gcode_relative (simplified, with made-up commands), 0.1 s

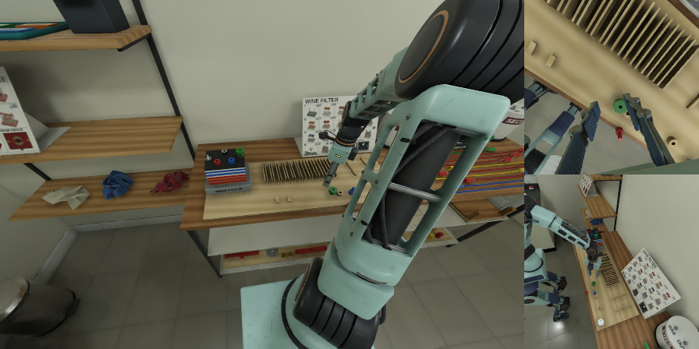R 439 -215 109, 0 1 -100, 76 -65 0, 48. Base. Camera -1 124 639, 68 -9 -73, -14 -99 0

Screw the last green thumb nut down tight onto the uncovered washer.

G91 G1 X-3.3 Y-9.8 Z-5.6 A-0.1 B0.1 C4.5 S47.8
